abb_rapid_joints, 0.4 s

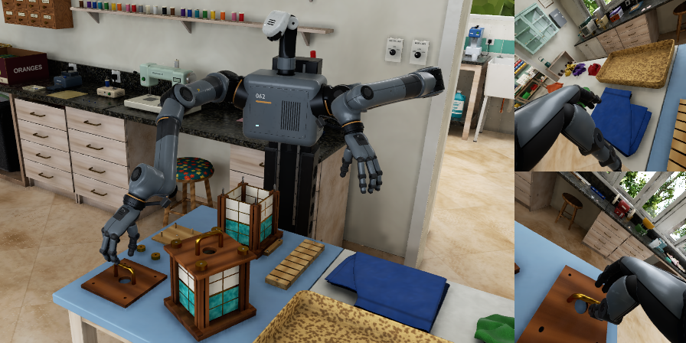R joints 90 32 -125 53 85 -37 78, 792 -231 92, -2 -1 -100, 93 -37 -1, 33, tips 17 22 124, 26 72 125, 6 72 124, -13 40 66. L joints 47 110 -37 127 -104 81 -96, 452 336 281, 0 -1 -100, -71 -70 1, 96, tips 17 13 122, 29 -106 123, 6 -107 125, -18 -107 121. Torso joints 669. Base. Camera 1789 486 824, -88 -30 -37, -33 94 3
T_ROB_R: MoveAbsJ [90.4,32.2,-125.0,53.2,85.5,-36.9,77.7], vmax, fine, tool0;
T_ROB_R: g_MoveTo 33.1;
T_ROB_R: Set_thumb [16.9,22.0,123.7];
T_ROB_R: Set_index [25.8,71.6,124.7];
T_ROB_R: Set_middle [5.6,71.7,124.5];
T_ROB_R: Set_ring [-13.1,40.2,66.5];
T_ROB_L: MoveAbsJ [47.2,110.4,-37.0,127.0,-104.4,81.3,-95.7], vmax, fine, tool0;
T_ROB_L: g_MoveTo 96.0;
T_ROB_L: Set_thumb [16.9,12.7,121.9];
T_ROB_L: Set_index [29.1,-106.0,123.5];
T_ROB_L: Set_middle [5.6,-106.9,124.6];
T_ROB_L: Set_ring [-18.0,-107.0,121.0];
Set_torso [669.4];
Set_base [0.0,0.0,0.0];

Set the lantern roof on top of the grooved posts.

T_ROB_R: MoveAbsJ [89.8,31.4,-124.8,52.2,85.0,-38.1,79.7], vmax, fine, tool0;
T_ROB_R: g_MoveTo 33.2;
T_ROB_R: Set_thumb [17.0,21.9,123.8];
T_ROB_R: Set_ring [-13.2,40.4,66.3];
T_ROB_L: MoveAbsJ [47.3,110.4,-36.9,126.9,-104.3,81.4,-95.8], vmax, fine, tool0;
T_ROB_L: Set_thumb [16.8,12.6,122.0];
Set_torso [668.3];
